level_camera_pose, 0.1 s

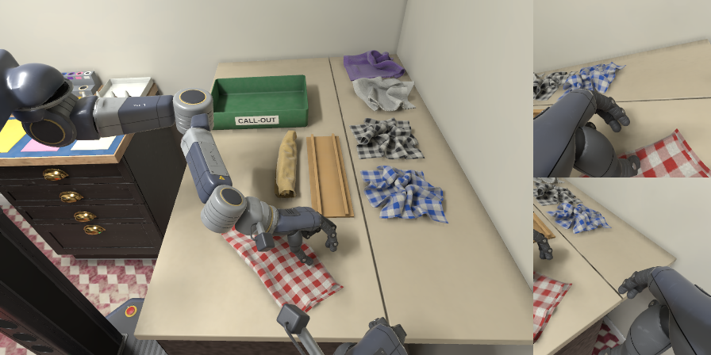R 97 544 181, -12 92 37, 89 -6 45, 79, tips 15 0 124, 23 92 126, 6 94 125, -10 40 66, -21 39 60. L 71 606 391, 38 90 -19, -84 26 -47, 40, tips 15 -19 125, 23 -75 126, 6 -74 125, -10 -40 66, -21 -39 59. Base. Camera 641, -5 70 72, 100 7 0
R524636295488592537589494545079t500500500i500500500m500500500r500500500l500500500 L518651348538590481416526453040t500500500i500500500m500500500r500500500l500500500 B500500500

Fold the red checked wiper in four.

R521635296490593536591493542061t500511500i500492500m500488500 L517649348536591479414524455031t500495499i500504499m500503500r500499500
